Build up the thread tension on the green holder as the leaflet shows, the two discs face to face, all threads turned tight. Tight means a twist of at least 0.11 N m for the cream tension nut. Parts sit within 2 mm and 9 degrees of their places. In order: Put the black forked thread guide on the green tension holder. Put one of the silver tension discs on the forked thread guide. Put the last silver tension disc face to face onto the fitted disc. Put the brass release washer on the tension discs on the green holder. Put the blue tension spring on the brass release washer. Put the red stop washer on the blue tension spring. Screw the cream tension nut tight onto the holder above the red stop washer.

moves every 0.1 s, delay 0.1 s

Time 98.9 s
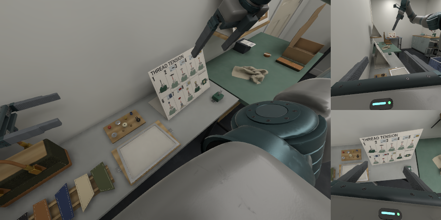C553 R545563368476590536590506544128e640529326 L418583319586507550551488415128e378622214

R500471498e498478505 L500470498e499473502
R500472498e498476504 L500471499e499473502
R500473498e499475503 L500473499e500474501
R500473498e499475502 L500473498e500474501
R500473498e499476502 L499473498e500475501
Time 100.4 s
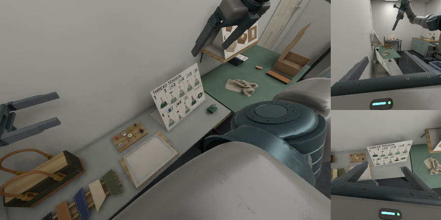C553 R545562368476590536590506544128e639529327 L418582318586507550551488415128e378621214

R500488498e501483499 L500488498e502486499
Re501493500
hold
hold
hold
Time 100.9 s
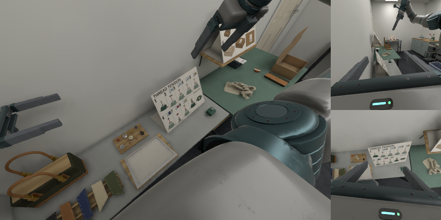C553 R545564368476590536590506544128e640529326 L418584318586507550551488415128e378622214

hold
hold
R500499498
R498500498500498500500
R494503496499496500500
R490507494498493501500e496503506
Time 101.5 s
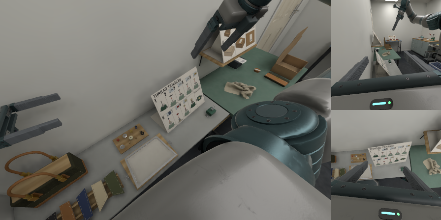C553 R544564368476590536589506545128e640529326 L418584318586507550551488415128e378622214

R485511491496490501500e496501507
R480514488495486501500e496500508
R475516485494483502500e494503512
R471518483494480504500e493504512
R468521480493478506500e492507513
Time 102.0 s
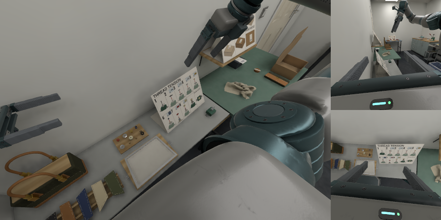C553 R536570364469592525579511561128e638530329 L418584318586507550551488415128e378622213

R465522477492476507500e493507514
R463522473492475509500e490509516
R462521471492474511500e492510515
R460520470492475514500e492512515
R459519469492475517500e491513515
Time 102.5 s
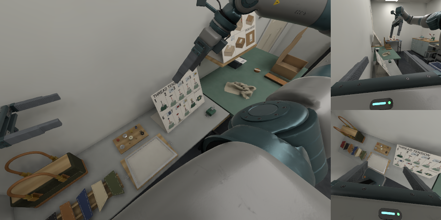C553 R520580353453588499549527583128e635533335 L418584318586507550551488415128e378622213

R459518469493477519500e491515515
R460516470494479521500e489516515
R461514473495482523500e490519514
R462513477496486524500e490520513
R464513482498490524500e491522512
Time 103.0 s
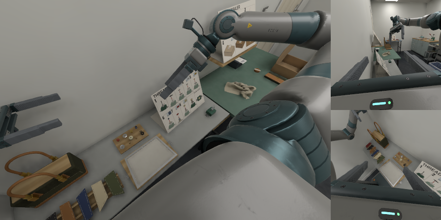C553 R503588341434569472508544589128e631539341 L418584318586507550551488415128e378622213

R466514488499494524500e492523510
R470517493501497523500
R473520499502501521500
R477524503504505519500
R482529507506508516500
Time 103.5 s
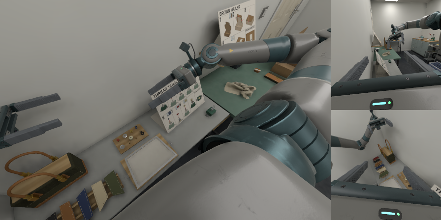C553 R488596338416543466486543589128e627549346 L418584318586507550551488415128e378622213

R487535510508511512500
R493540513509512508500
R498545513509513504500
R504549513510513501500
R509552510510513497500
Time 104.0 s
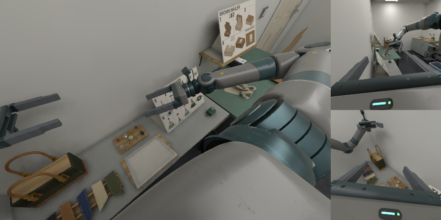C553 R484613343407532485496531595128e626560347 L418584318586507550551488415128e378622213

R515554508510512494500e503520493
R519554505510510492500e502518493
R523555502510509490500e503517492
R524551499509508489500e501514494
R524547497508506488500e502512494
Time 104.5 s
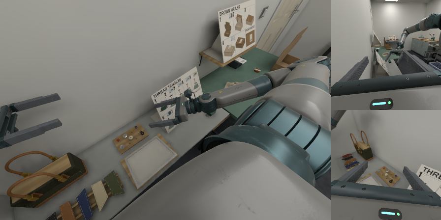C553 R490637347409542506514515598128e627570343 L418584318586507550551488415128e378622213

R524544495506505488500
R523539493506503489500
R521533493505503490500
R518526493504502491500
R515520494502501493500e501506496
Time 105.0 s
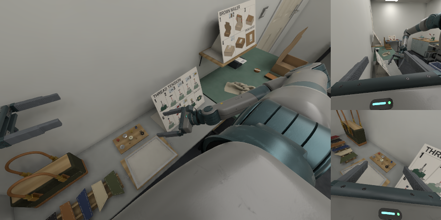C553 R500655345418555517522503598128e628575341 L418584318586507550551488415128e378622213

R511513495501501495500
R506507496
R502502498501500499500
hold
R501499499
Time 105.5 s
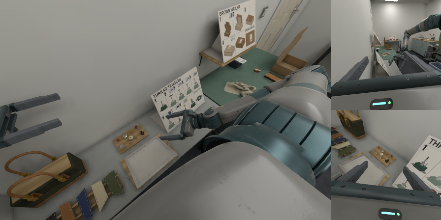C553 R503660344421559518523500597128e628576339 L418583318586507550551488415128e378622213

hold
hold
R496503500500503500460
R490508502500506500460
R482515505500512500460
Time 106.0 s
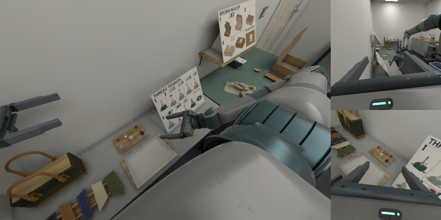C553 R502661344422559520524500597101e628577339 L418584318586507550551488415128e378622213

R475521509500516500460
R469527510500520500460
R465530512500522500484
R464531511500523500500
R464532512500524500500
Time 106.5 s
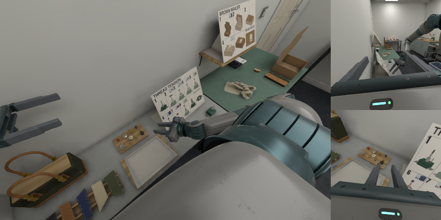C553 R490671349429559539549501587039e620602333 L418584318586507550551488415128e378622213

R465532511501524499500
R465531512501524499500
R465530511500523499500
R467529511500522500500
R471525510500519500500
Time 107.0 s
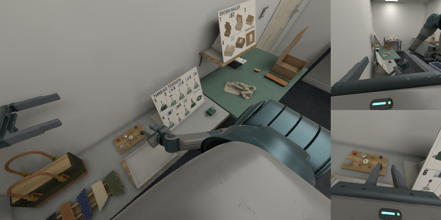C553 R474686354448559561576500565039e597634318 L418584318586507550551488415128e378622214

R477521508500516500500
R484515505500512500500
R489510503500508500500
hold
R499502500500502500500
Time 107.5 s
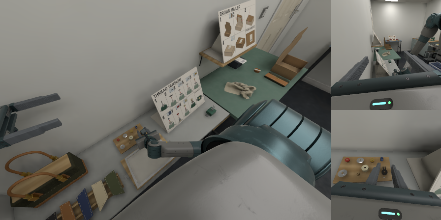C553 R466694357461559571588500548039e577647307 L418584318586507550551488415128e379622214

hold
hold
R501499500
hold
hold
R501498500
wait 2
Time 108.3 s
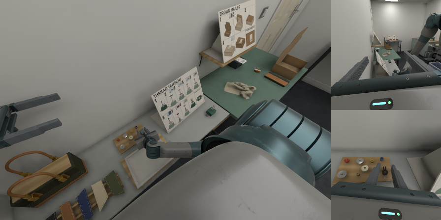C553 R465694358462559571588500547039e576647307 L418584318586507550551488415128e379622214

hold
R501505499
R501511499
R502515499
R502513499
R501508499
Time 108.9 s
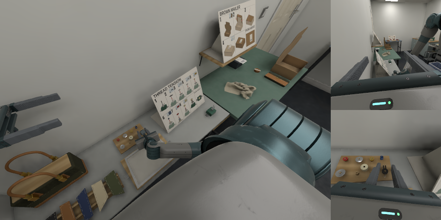C553 R466697358462559571588500547039e576647306 L418584318586507550551488415128e379622214

R501504499500501500500
hold
hold
hold
R500499499500500500461
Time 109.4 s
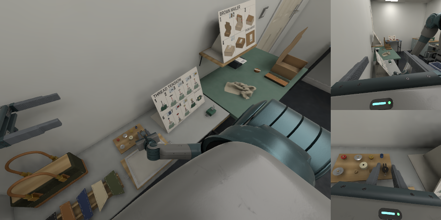C553 R466700357463559571589500546039e575648305 L418584318586507550551488415128e379622214

hold
hold
hold
R501498500
R501494500
R501490500
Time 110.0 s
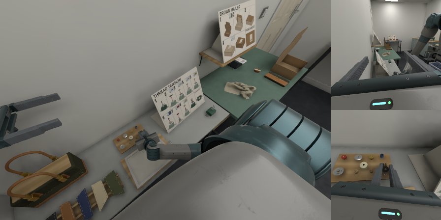C553 R466699357463560571589500546022e575648305 L418584318586507550551488415128e379622214

R501484499
R501481499
R501482500
R501486500
R501491500
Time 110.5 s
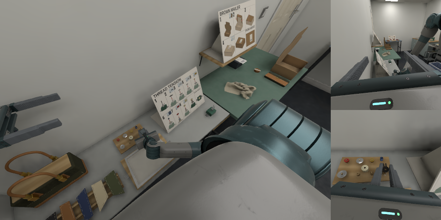C553 R466693357463560571589500546022e576647307 L418584318586507550551488415128e379622214

hold
hold
hold
R506497499501502500500
R512494499500505500500
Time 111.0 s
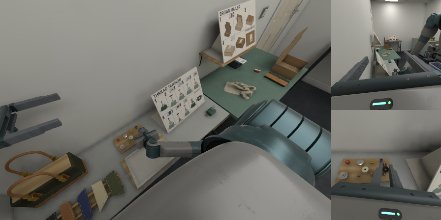C553 R466691357463559571589500546022e576647307 L418584318586507550551488415128e379622214

R523490498500510500500
R532486499500515500500
R540483498501519500500
R545481498501522500500
R547480498501523500500
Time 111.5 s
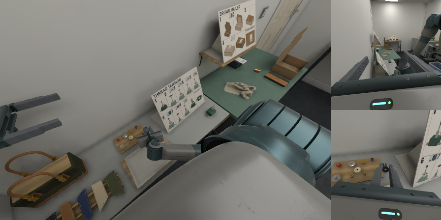C553 R478686357477559577596500529022e578648302 L418584318586507550551488415128e378622214

R548480498501523500500e500505474
R549481499500523500500e500504476
R550482500500523500500
R551483503500523499500
R551485506501523499500
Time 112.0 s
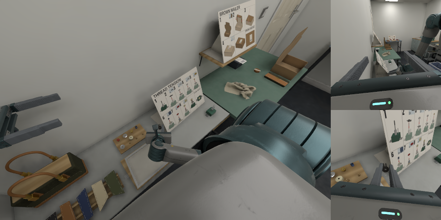C553 R499678357503560580600501495022e580650292 L418584318586507550551488415128e379622214

R552487510501523499500e495505479
R553489513501523500500e490507468
R555492518500523500500e482509458
R556495521501523499500e480508466
R557498526501523499500e482505483
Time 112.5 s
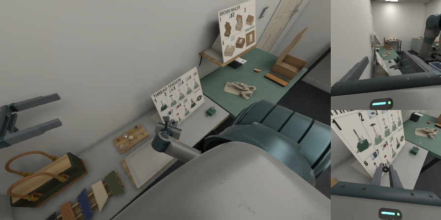C553 R522674363530560574592501462022e578652281 L418584318586507550551488415128e378622214

R557501530501522499500e480505493
R558503533500522499500e482504504
R557504533500522500500e485503514
R557503534500521500500e491501525
R556503534500521500500
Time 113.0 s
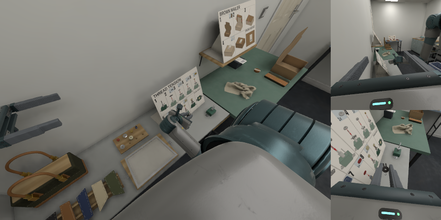C553 R547674376554559560574500433022e571654277 L418584318586507550551488415128e379622214

R554503533500520500500
R550503531500519500500
R544503526500517500500
R536502521500514500500
R526500515501510500500
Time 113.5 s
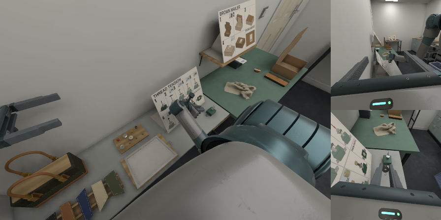C553 R569676390569559542552500415022e568653290 L418584318586507550551488415128e378622213

R518500510501506500500
hold
R504499501500501500500
hold
hold
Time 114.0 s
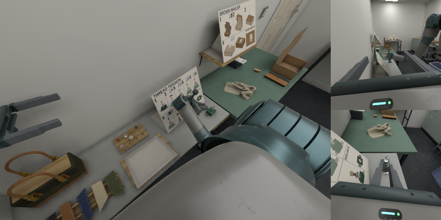C553 R574677393572559537545500411022e568652296 L418584318586507550551488415128e378622213

hold
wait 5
R505498501
R512497504
R522494509
R530492513
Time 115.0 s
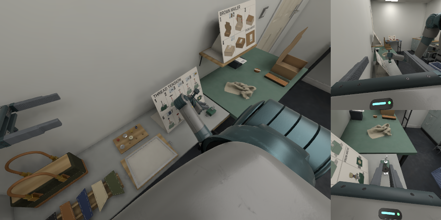C553 R577676394572559537545500411022e569652296 L418584318586507550551488415128e379622213

R536492516
R537496517
R532503515
R525509512
R515512507
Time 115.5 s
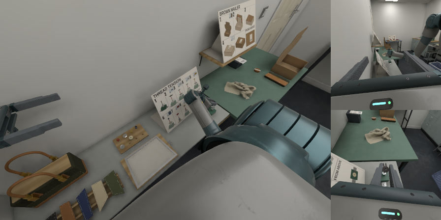C553 R591675401572559536545500411022e577649300 L418584318586507550551488415128e378622213

R509510504
R504506501
hold
hold
hold
R501502499
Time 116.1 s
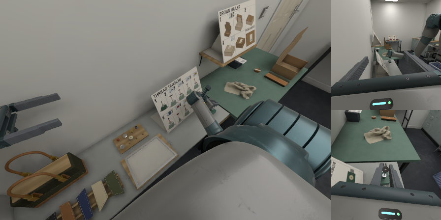C553 R594679403572559537545500411022e579648300 L418584318586507550551488415128e378622213

R501505499
R501506499
R501506499
R501505499
R500504499
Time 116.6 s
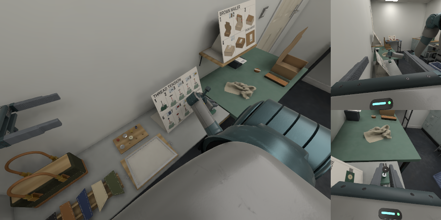C553 R595681403572559536545500411022e579648300 L418584318586507550551488415128e378622213

R500502499
hold
hold
hold
R500505499
R500511499
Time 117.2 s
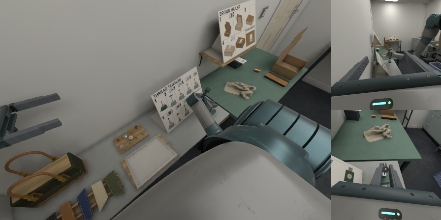C553 R595682403572559537545500411022e579648300 L418584318586507550551488415128e378622213

R500517499
R500518499
R500516499
R500512499
R500509499
